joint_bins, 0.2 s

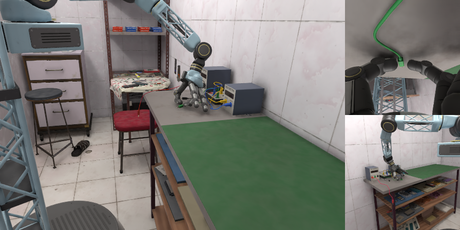R joints -26 80 -49 90 -133 -67 -127, 621 -105 861, -50 -9 -86, -1 -99 11, 18, tips 0 -22 158, 30 124 157, 0 19 160, -30 123 158. Torso joints 691. Camera -100 -922 1242, 58 72 -37, 78 -62 2

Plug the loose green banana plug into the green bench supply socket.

128 129 129 127 129 129 128 30 128 128 128 128 128 128 128 128 128 128 129 127 128
